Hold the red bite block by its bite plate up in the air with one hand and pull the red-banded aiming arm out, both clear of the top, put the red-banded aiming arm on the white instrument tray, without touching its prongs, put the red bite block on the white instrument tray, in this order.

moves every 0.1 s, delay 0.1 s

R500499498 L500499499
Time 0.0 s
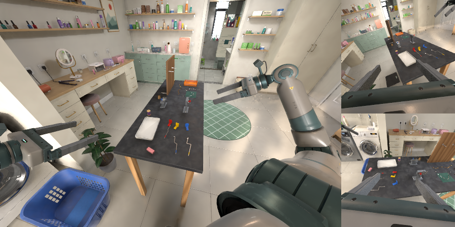C538 R561576385424556533544506590128e637597308 L413586332539540583588510454128e360615218

L503500500
L508500503
L518503509499499500500
L530505517498499500500
L543509525497498500500
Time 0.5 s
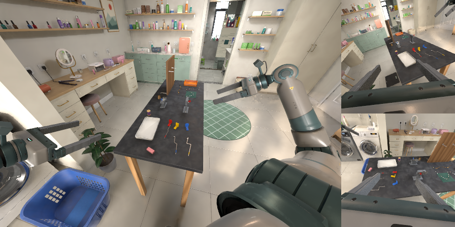C538 R561576385424556533544507590128e637597308 L417587334539541583588509454128e362616223

L554510531496498500500
L562513534496497500500
L565514535496497500490
L566517535495497500500
L566518535495497499477
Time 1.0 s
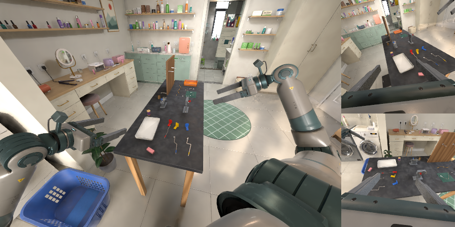C538 R561576385424556533544507590128e637597308 L440592348536545581590506457118e376621247

L565520536495496499500
L565522535495496499487
L564524535495496500500
L563527535496497500487
L561530535496497500500
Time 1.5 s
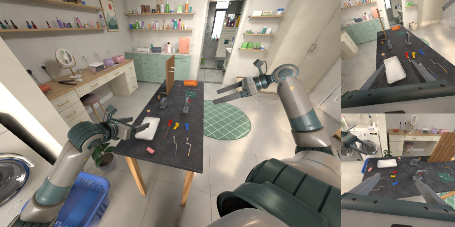C538 R561576385424556533544507590128e637597308 L465601363533551580592503461079e398624265

R499498499 L558534534496497500487
L553536532496497500500
L546537530497497500487
L537537526498498499500
L528536522499499499497
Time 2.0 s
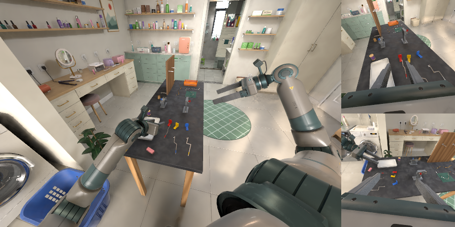C538 R561579388424556533544507589128e637600310 L486618380530555578593501464053e417630278

L520532518
L513528514500500500500
L508522510
L504516506
L502509503
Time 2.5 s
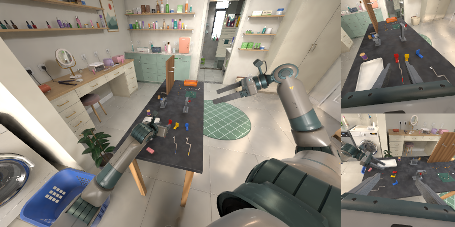C538 R561579388424556533544507589128e637600310 L492629386530556577593500464050e423633277

hold
L500501499
hold
hold
hold
hold
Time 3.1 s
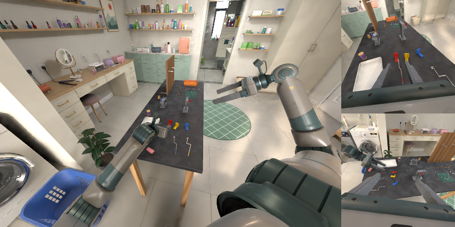C538 R560576385424556533544507590128e637597308 L492628382530556578593500464050e423630273

hold
L499498498
L499497498
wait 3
L500500499500500500491
L501503503
L504508508500500500489
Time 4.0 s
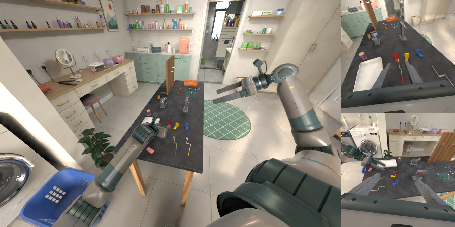C538 R560576385424556533544507590128e637597308 L492627382530556578593500464041e423630273

L507515518
L511521525500500500491
L512524528e514490513
L511525527499499500496e508486515
L508523522e506487513
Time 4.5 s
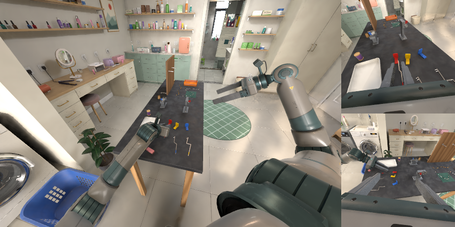C538 R560576385424556533544507590128e637597308 L495635391529556577593500464018e427628276

L506520517
L504517511
L502513506501500500496
hold
L500503500501500500486
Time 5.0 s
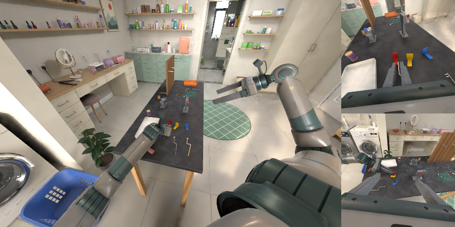C537 R560574387425556533545507589128e635595309 L497641400530556577593500464014e427624282

hold
hold
R497500502 L500494499
R493501505 L500487499500501501500
R485503509501499499500 L498476498502505507500
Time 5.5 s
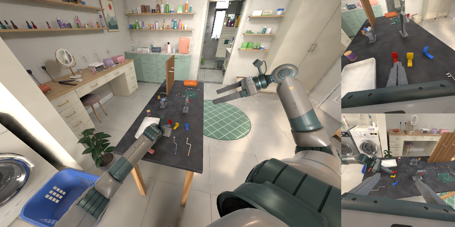C538 R561574384424556533544507589128e637595306 L499640396530556577593500464002e429624278

R478506512503498499500 L496468498505510515500
R469509513504496498500 L493467497510519527500
R462513514506495498494 L493470497514526538500
R455516512508493496500 L491474496517532546500
R450518510510491496483 L492475496518534550500
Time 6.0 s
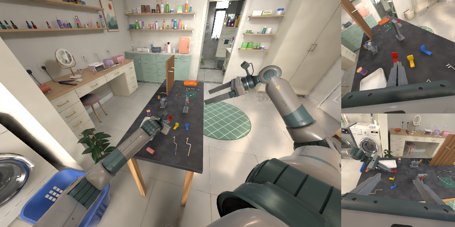C537 R547579394424557532540501592122e635591314 L495629399528556578575538446002e417611289

R447520505511490495500 L490476496517535552500
R445522502512489495484 L490476495517536552500
R445523499512489495500e499471518 L488477495516536553500
R446523498512489495485 L488478495516535552500
R451520496511490496500 L488480495514532547500
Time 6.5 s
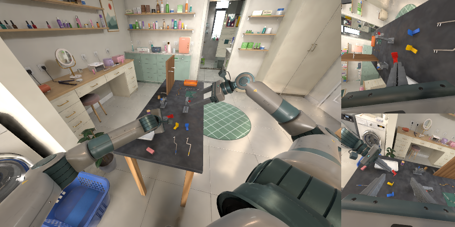C538 R528593396424558530525484595076e636585322 L493625399525556579501581442002e406591296

R459517496509492497500 L490482495512528541500
R465515495508493498484 L491484496511524536500
R473512496507494498500e496464514 L492486496509520531500
R478510497506495498500e493486513 L493489496508517526500
R482508497505496499500e488515512 L494490496506515523500
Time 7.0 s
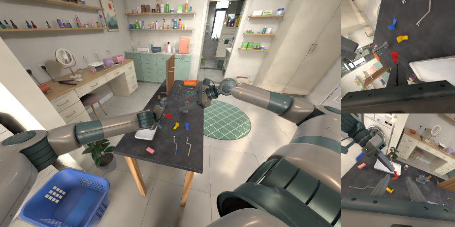C538 R514599396424558529515473595060e635570328 L489619397524556579444575464002e402570299

R483507497504497499500e485531512 L495491497506514521500
R483507497503497499485 L495490498506514521500
R481508497504497498500 L493489497507517525500e502458501
R476510498504496498484 L491486496509522533500
R474512498504496498500 L489484495510525537500
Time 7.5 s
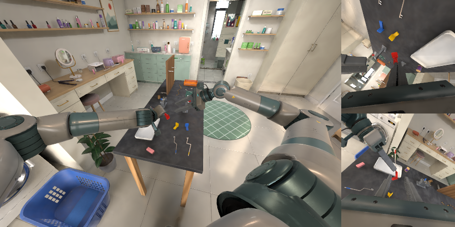C538 R507603395424558528510468594029e629581333 L487615397523556580417554485002e402556299

R474512499503497499497 L489485494509524536500
R478511499 L490488495507519529500
R481509499502499500500 L492490496505513521500
R486506500 L495493497503508512500
R490505500
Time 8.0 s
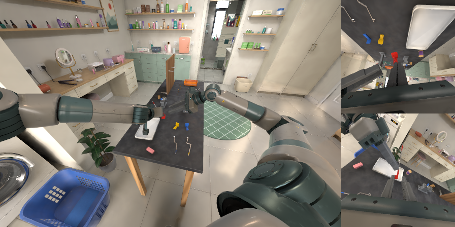C538 R499607395423558527507465593026e622592337 L484611396521557580403519512002e404538298

R494503500
hold
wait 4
R499499498
R499498497
hold
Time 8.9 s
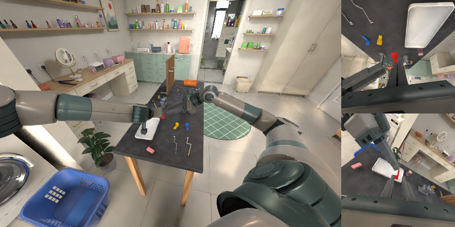C538 R497608396423558528507465593026e620593338 L483610396521557580403518514002e404537298

hold
hold
R499499499
R496502500
R491506502
R484512505500500499500
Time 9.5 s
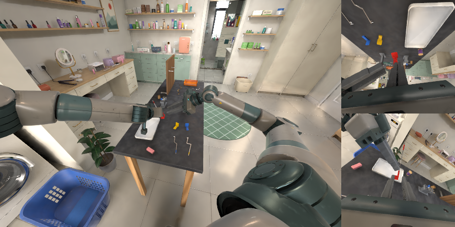C538 R496609396423558528507465593026e619594339 L483610396521557580403518514002e404538298

R479516507
R479516508
R481514506
R486510504500500500500
R490506502500500500491
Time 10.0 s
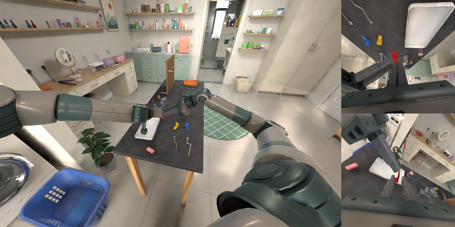C538 R489615399424559527507465593026e611601342 L483611396521557580403518514002e404537298

hold
hold
hold
R499499498500500500483
hold
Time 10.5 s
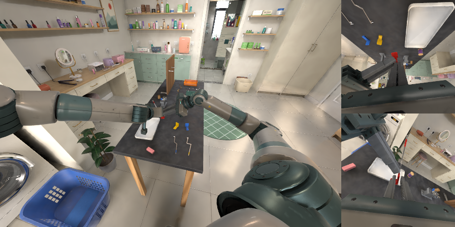C538 R488616399424559527507465593006e610603342 L483610396521557580403518514002e404538298

hold
hold
L500499499501500501500
L499499499501499502500
L498499499501499504500
L497499499500498505500
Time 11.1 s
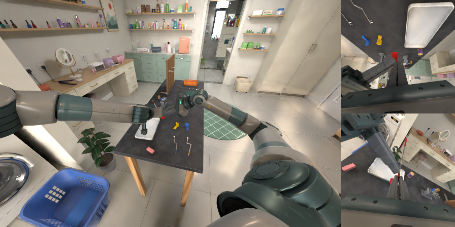C538 R487616399424559527507465594006e610603342 L483611395520557580402516513002e405537298

L495499499500498506500
L494499500501497507500
L493500500501497507500
L491500501501497507500
L489500501500497506500
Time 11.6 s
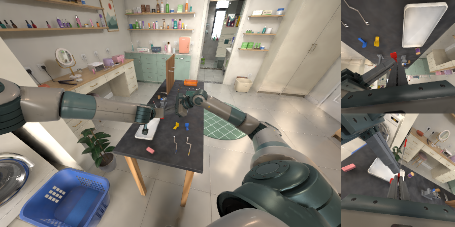C538 R487616399424559527507465594006e609603343 L483611395514557581401508512002e408535299

L485501502500497505500
L480501502500497503500
L475499503500494496500
L476497502499491486500
L475497502497483472500e466527491
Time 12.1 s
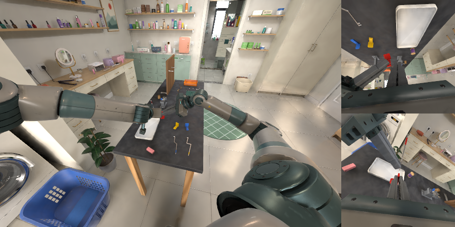C538 R487616399424559527506465594006e610603342 L476611397510558581401509506002e405535298

L475500502495476460500
L477503502493470451500
R500499499 L479506502491468447500
L480508503491467445500
L481511503490466445500
